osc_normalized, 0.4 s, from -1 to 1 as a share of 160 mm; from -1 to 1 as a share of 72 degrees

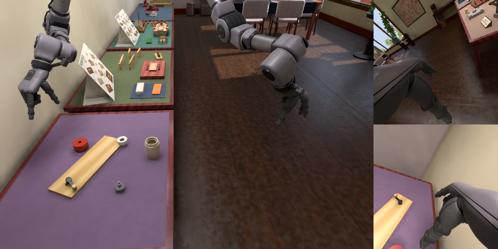R 307 -406 261, 5 1 -100, 78 -62 4, 72, tips 15 -12 123, 26 105 125, 5 44 74, -11 40 66, -27 37 60. L 589 424 260, 3 1 -100, 28 -96 0, 96, tips 15 12 123, 26 -105 124, 5 -106 125, -11 -40 66, -27 -37 60. Base. Camera 1152 -79 706, -79 20 -58, 24 97 -1

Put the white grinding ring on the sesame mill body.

[-0.002, 0.001, -0.095, 0.000, 0.000, 0.000, -0.49, 0.000, 0.000, 0.000, 0.000, 0.000, 0.000, 0.000, 0.000, 0.000, 0.000, 0.000, 0.000, 0.000, 0.000, 0.000, -0.002, 0.000, -0.098, 0.000, 0.000, 0.000, -1.00, 0.000, 0.000, 0.000, 0.000, 0.000, 0.000, 0.000, 0.000, 0.000, 0.000, 0.000, 0.000, 0.000, 0.000, 0.000, 0.000, 0.000, 0.000]
